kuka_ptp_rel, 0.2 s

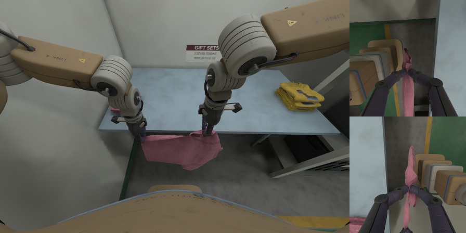R joints 115 11 -106 112 -71 18 11, 328 -112 233, 1 -1 -100, -100 2 -1, 0, tips 0 -5 146, 0 11 147. L joints 104 15 -110 111 -69 6 3, 333 143 158, 0 -1 -100, 100 -2 0, 0, tips 0 8 146, 0 -8 147. Torso joints 559. Base. Head 0 52. Camera 88 5 621, 62 0 -79, 0 -100 0

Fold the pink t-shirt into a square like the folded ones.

R: PTP_REL {A1 0.00, A2 0.09, A3 -0.01, A4 0.04, A5 0.01, A6 -0.02, A7 -0.04}
L: PTP_REL {A1 0.00, A2 -0.08, A3 0.01, A4 -0.06, A5 -0.02, A6 0.03, A7 0.02}
SET_base({forward 26.9, left -26.3, turn_left 0.01})
